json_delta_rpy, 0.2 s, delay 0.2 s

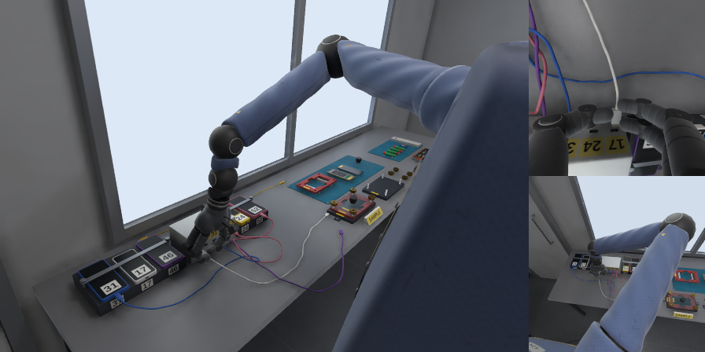R 681 -51 52, 15 15 -98, -2 99 15, 6, tips 0 -17 159, 15 10 161, -15 15 160. Base. Camera 39 439 707, 59 -68 -44, -74 -67 4

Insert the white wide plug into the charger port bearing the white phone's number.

{"arm": {"position": {"x": 5.8, "y": 0.6, "z": -0.8}, "grip": 0.00}}
